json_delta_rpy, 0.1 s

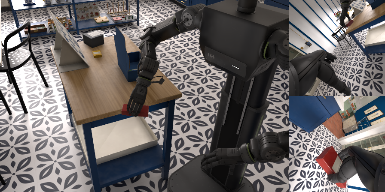R 403 -212 915, 24 -24 -94, 70 71 0, 45, tips 13 10 105, 17 67 105, 3 68 105, -11 67 102, -23 64 91. L 372 209 915, 14 -18 -97, -56 80 -23, 81, tips 13 10 103, 18 -89 104, 3 -89 105, -11 -90 102, -24 -88 86. Base. Camera 945 517 1651, -51 -63 -59, -78 63 0

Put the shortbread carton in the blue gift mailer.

{"right": {"position": {"x": -1.2, "y": -0.1, "z": 0.5}, "grip": 0.37}, "left": {"position": {"x": -1.2, "y": -0.1, "z": 0.5}}, "base": {"forward": -19.2, "left": 4.1, "turn_left": -1.2}}
